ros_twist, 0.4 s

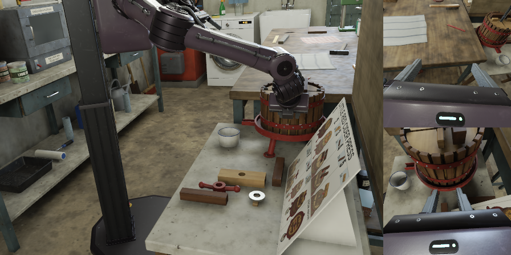R 514 -395 198, 37 64 -67, 87 -50 0, 38. L 483 371 378, 63 -53 -58, -64 -77 0, 110. Base. Camera 26 -1342 624, 16 90 -40, 98 -21 -7

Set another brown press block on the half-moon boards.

right_twist: {linear: {x: -0.107, y: -0.097, z: -0.184}, angular: {x: -0.16, y: 0.07, z: 0.00}}
right_gripper: {position: 0.039}
left_twist: {linear: {x: 0.000, y: 0.000, z: 0.000}, angular: {x: 0.00, y: 0.00, z: 0.00}}
left_gripper: {position: 0.110}
cmd_vel: {linear: {x: 0.000, y: 0.000}, angular: {z: 0.000}}
